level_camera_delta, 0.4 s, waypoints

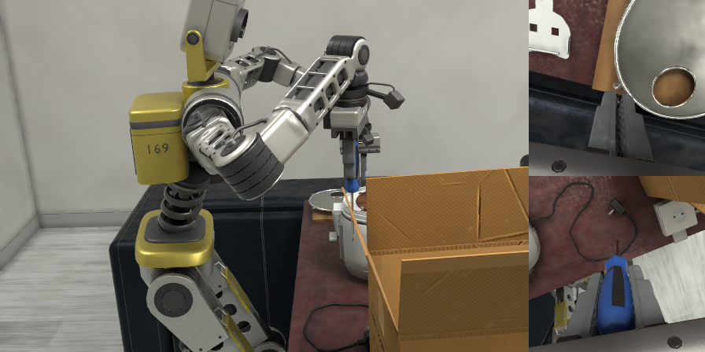R 126 454 1302, 0 100 0, -27 0 -96, 24. L 225 741 2059, 0 100 0, -100 0 5, 5. Base. Camera 817, -2 33 94, 100 7 0

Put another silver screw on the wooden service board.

R500500500500500500476 L501510499500500500501
